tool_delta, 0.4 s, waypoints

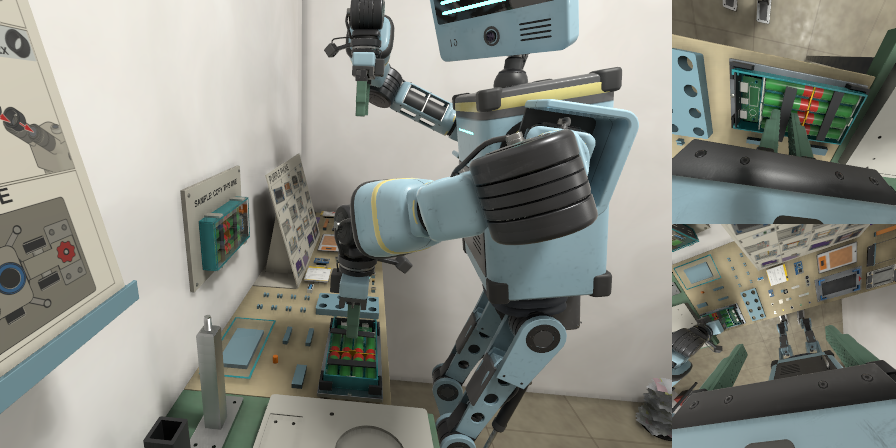R 63 12 921, 0 100 0, 14 0 99, 110. L 45 401 606, -1 100 1, -14 0 -99, 13. Base. Camera 458, 1 31 95, 100 -3 0

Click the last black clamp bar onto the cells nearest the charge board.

R500500500 L503501503499500495487
